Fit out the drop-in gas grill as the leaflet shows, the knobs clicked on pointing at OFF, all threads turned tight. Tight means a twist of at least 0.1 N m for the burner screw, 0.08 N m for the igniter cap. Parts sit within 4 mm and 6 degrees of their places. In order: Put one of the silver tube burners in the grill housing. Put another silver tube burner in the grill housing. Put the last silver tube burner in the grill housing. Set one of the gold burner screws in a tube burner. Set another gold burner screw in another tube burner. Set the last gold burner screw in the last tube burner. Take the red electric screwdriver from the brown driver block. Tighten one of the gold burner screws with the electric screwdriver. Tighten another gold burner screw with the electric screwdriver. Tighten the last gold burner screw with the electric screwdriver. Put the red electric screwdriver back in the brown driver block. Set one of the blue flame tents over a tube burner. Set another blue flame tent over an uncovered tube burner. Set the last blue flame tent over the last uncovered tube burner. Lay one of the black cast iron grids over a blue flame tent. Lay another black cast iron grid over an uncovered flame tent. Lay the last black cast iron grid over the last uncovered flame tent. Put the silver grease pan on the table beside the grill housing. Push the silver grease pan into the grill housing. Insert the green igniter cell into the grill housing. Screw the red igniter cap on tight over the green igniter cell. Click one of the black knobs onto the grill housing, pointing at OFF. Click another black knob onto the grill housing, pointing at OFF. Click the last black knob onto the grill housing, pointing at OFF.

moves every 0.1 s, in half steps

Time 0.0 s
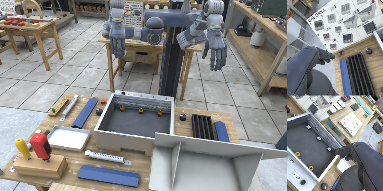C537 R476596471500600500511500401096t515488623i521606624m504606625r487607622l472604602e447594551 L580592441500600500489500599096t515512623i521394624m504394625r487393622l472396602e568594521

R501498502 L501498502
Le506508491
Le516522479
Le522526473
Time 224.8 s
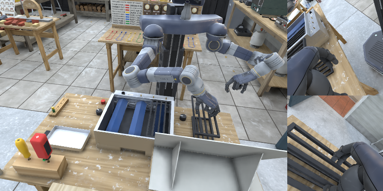C537 R579645413500600500599500485052t515513624i525580625m507580625r490542556l478541551e490620452 L639646463500600500599500486066t515494625i524413626m506413625r490460566l479461560e690622521

R397486508e435512535
R397496508e436512539
R397500508e439516544
R397500508e445514545
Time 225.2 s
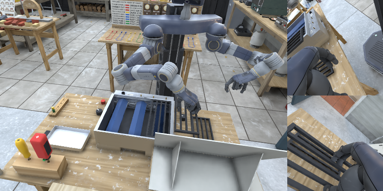C537 R556644414500600499599500485052t515513624i524580625m507580625r490542556l478542551e475623461 L638646463500600500599500486066t515494625i524413626m506413625r490460566l479461560e690622521

R397498508e448512546
R397498508e455508544
R397500508e459508545
R397498506e464504542
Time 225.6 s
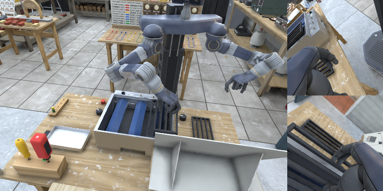C537 R532645415500600499599500485052t515513624i524580625m507580625r490542556l478542551e464626472 L638645463500600500599500486066t515494625i524413626m506413625r490460566l479461560e690622521

R399498508e466502541
R399498508e471500538
R399500508e476500535
R407508508e481502532
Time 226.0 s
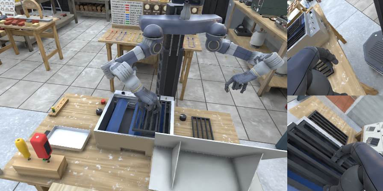C537 R512646416500600500599499485052t515513624i524580625m507580625r490542556l478542551e457628481 L638645463500600500599500486066t515494625i524413626m506413625r490460566l479461560e690622521

R424516507e488504524
R457510505e493500513
Re498496501
R503492503
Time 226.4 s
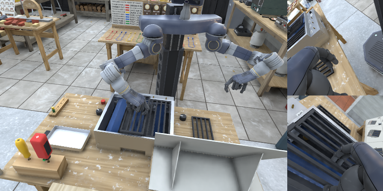C537 R498650417501600500599499485052t515513624i524580625m507580625r490542556l478542551e455629486 L638645463500600500599500486066t515494625i524413626m506413625r490460566l479461560e690622521

hold
hold
hold
hold
R503490503
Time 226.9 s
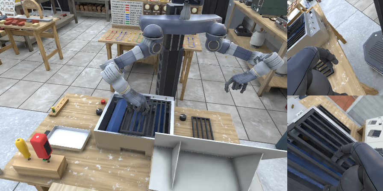C537 R499650417500600500599500485052t515513624i524580625m507580625r490542556l478542551e455629486 L638645463500600500599500486066t515494625i524413626m506413625r490460566l479461560e690622521

hold
hold
hold
R503492505498500501500
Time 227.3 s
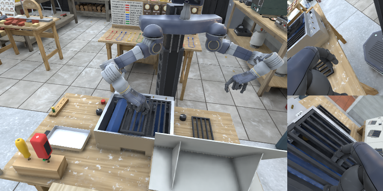C537 R499650417500600500599500485052t515513624i524580625m507580625r490542556l478542551e455628485 L638645463500600500599500486066t515494625i524413626m506413625r490460566l479461560e690622521

R503494503496500501500
R505494503494500500500
R505494505494500500500
R503496505494500500500
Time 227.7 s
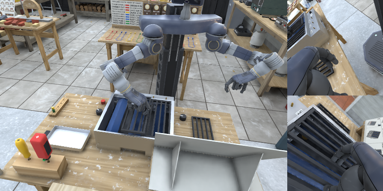C537 R499650417499600495599500485052t515513624i524580625m507580625r490542556l478542551e455630487 L638645463500600500599500486066t515494625i524413626m506413625r490460566l479461560e690622521

R501500504494500500500
R502502507496500501500
R502500509
R502502507502500501500
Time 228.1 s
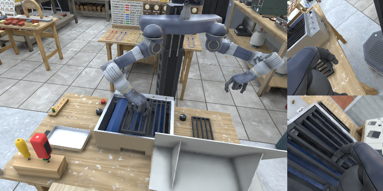C537 R500652418499600493599500485052t515513624i524580625m507580625r490542556l478542551e455632489 L638645463500600500599500486066t515494625i524413626m506413625r490460566l479461560e690622521

R503504503506500500500
R504506501509500498500
R506504500
R506500502
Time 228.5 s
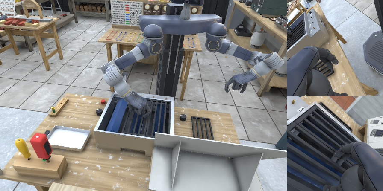C537 R500655417500600498599500485052t515513624i524580625m507580625r490542556l478542551e456632487 L638646463500600500599500486066t515494625i524413626m506413625r490460566l479461560e690622521

R503496503
hold
R501494502
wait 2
R499500502t502521497i498490499m500490498
Rt501500500i500499500m500499500
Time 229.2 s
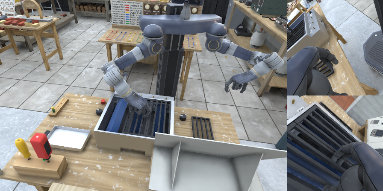C537 R500655417500600497599499485052t515513624i524580625m507580625r490542556l478542551e456633487 L638645463500600500599500486066t515494625i524413626m506413625r490460566l479461560e690622521

R499498502502500501500t500499500i500502500m500501500
R499500502t500498500i501503500m500503500
Rt500497500i500504500m500504500
Rm500504500
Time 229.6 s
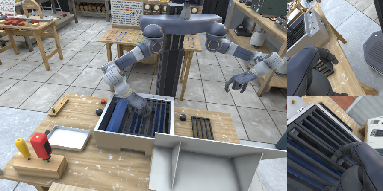C537 R500655417500600498599500485058t515510625i525583625m507582625r490542556l478542551e456633487 L638646463500600500599500486066t515494625i524413626m506413625r490460566l479461560e690622521

R501500502i500501500m500504500
Rt500501500i499500500m499501501r500498510l501497509
R501492502t500507500i499497500m499498501r500498509l501497508e497488497
R501478502t500513499i499494500m499495500r500499505l501499504
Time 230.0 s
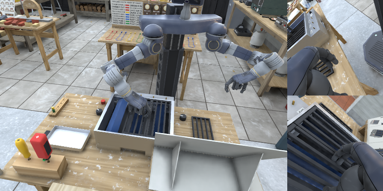C537 R500654418500600498599500485056t515512625i524583625m506582626r490540564l479539558e456632487 L638645463500600500599500486066t515494625i524413626m506413625r490460566l479461560e690622521

R499462502t501518497i499491499m500491498r500500497l500501498
R501450502t500511499m500495499r500500497
R501456502t499490501i500503500m500505501r500500502l500499503
Rr500500502
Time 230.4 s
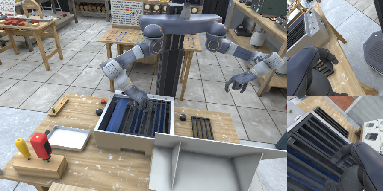C537 R501645417500600498599500485045t515519624i523579625m506579625r490540563l479539558e455627485 L638646463500600500599500486066t515494625i524413626m506413625r490460566l479461560e690622521

Rr500500502l500499503
Rt500496500r500500502l500500501
R499498502
Rr500500502
hold
R499498502
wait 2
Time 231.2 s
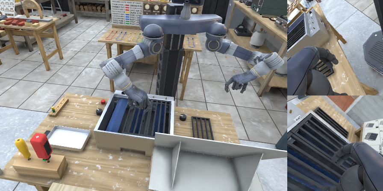C537 R500645417500600498599500485055t515512625i523582625m506582626r490540566l479539560e455627485 L638645463500600500599500486066t515494625i524413626m506413625r490460566l479461560e690622521

R542500499t500499500i500501500m500501500
R585502498e518502470
R602502496e522498462
R602502496e527498460
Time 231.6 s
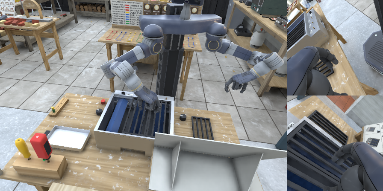C537 R512646417500600498599500486057t515511625i523582625m506583626r490540566l479539560e458627479 L638646463500600500599500486066t515494625i524413626m506413625r490460566l479461560e690622521

R600502496e532498457
R600502497e537498454
R600500497500500500500e539496452
R600500497e544492452
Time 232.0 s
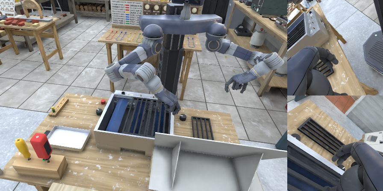C537 R538646415499600499599501486057t515511625i523582625m506583626r490540566l479539560e466626470 L638646463500600500599500486066t515494625i524413626m506413625r490460566l479461560e690622521

R599502495e548490453
R598502497e551492456
R598502497e557492455
R598502497501500498500e561490456
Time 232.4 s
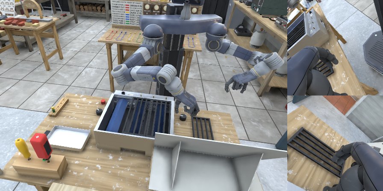C537 R560647414499600499599501486057t515511625i523582625m506583626r490540566l479539560e477624459 L638646463500600500599500486066t515494625i524413626m506413625r490460566l479461560e690622521

R598506497e565488459
R596512496
R588528496
R573548497
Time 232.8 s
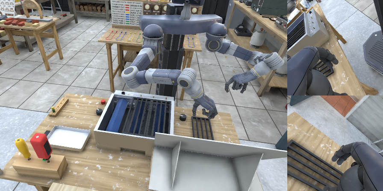C537 R581651413499600500599501486057t515511625i523582625m506583626r490540566l479539560e492623452 L639646463500600500599500486066t515494625i524413626m506413625r490460566l479461560e690622521

R548564500
R527574501e519534505
R510580501e508536510
R499578502e503538513
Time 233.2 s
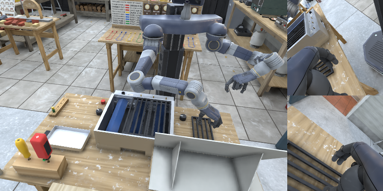C537 R589664413500600500599500486057t515511625i523582625m506583626r490540566l479539560e497629452 L639645463500600500599500486066t515494625i524413626m506413625r490460566l479461560e690622521

R497548503
hold
R498498501500500500500
hold
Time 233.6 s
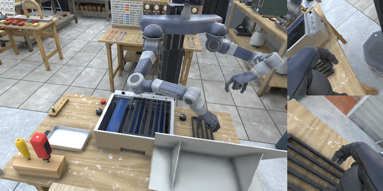C537 R589673413500600500599500486057t515511625i523582625m506583626r490540566l479539560e497633453 L639646463500600500599500486066t515494625i524413626m506413625r490460566l479461560e690622521

hold
R499528502
R499554504
R499548504
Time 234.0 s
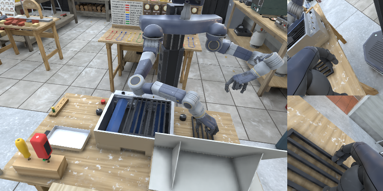C537 R589679413500600500599500486057t515511625i523582625m506583626r490540566l479539560e498636455 L639646463500600500599500486066t515494625i524413626m506413625r490460566l479461560e690622521

R499528502
R499522504
R499520504
R498512501
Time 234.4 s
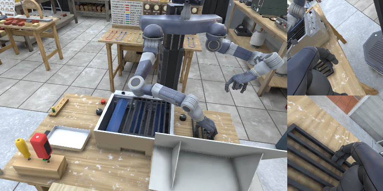C537 R589685413500600499599500486057t515510625i523583625m506582625r490540566l479539560e498639456 L638645463500600500599500486066t515494625i524413626m506413625r490460566l479461560e690622521

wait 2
Rt500504500i500496500m500501500
Rt500505500i500495500
Rt501500500i500499500
Rt501514499i500494500m500494500r500500499l500500499
Rt502528495i499487499m500487498r500500497l501500497
Rt503540490i499481497m500481496
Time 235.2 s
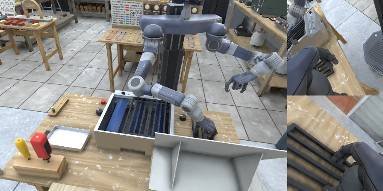C537 R589685413501600499599499486053t515512625i524581626m506581625r490540565l479539559e498639456 L638646463500600500599500486066t515494625i524413626m506413625r490460566l479461560e690622521

Rr500500497l501501497
Rt503540489i498479496m499480495r500500497l501501497
Rr500500497
Rt503540488i498480496r500500497l500500498
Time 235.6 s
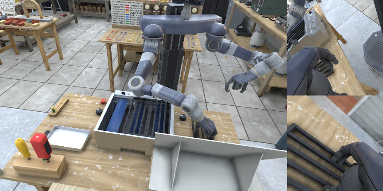C537 R589685413500600499599499486052t515513625i523580625m506580625r490540561l479540555e498639456 L639645463500600500599500486066t515494625i524413626m506413625r490460566l479461560e690622521

Rr500500497l500500498
R498498501e501492496
R498462501r500501498l500501498e497474487
R499418502e497460481
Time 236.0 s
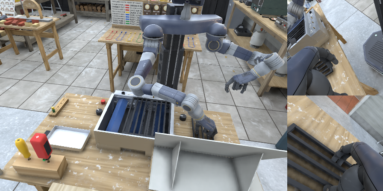C537 R589681413499600500599501486052t515513625i524580625m506580625r491541558l479540552e498637455 L639646463500600500599500486066t515494625i524413626m506413625r490460566l479461560e690622521

R502386501e500448477
R499374504r499501499l500501499e499444479
R488380505e496446482
R474392504e487450488
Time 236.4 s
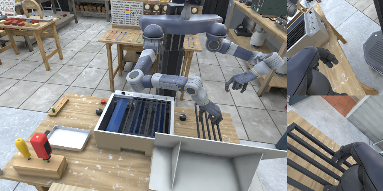C537 R588659413500600500599500486052t515514625i524580625m506580625r490541557l478541551e497626451 L639645463500600500599500486066t515494625i524413626m506413625r490460566l479461560e690622521

R447414505r500501499e465462501
R422434506e449478513
R402460509e437498527
R396482510e433508536
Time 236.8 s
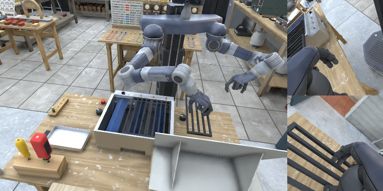C537 R570645414500600499599500486052t515513625i524580625m506580625r490542556l478542551e486622454 L638645463500600500599500486066t515494625i524413626m506413625r490460566l479461560e690622521

R394494509e433514542
R396496510e439514544
R396496510e442512547
R396496510e448508546
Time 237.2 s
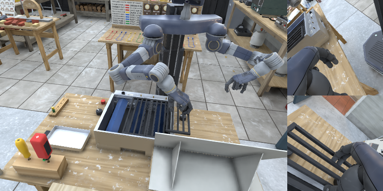C537 R549646416500600499599500486052t515513625i524580625m506580625r490542556l478542551e471625464 L638646463500600500599500486066t515494625i524413626m506413625r490460566l479461560e690622521

R396496510e454510548
R396494510e459508547
R396494510e464504544
R396494510e465502545
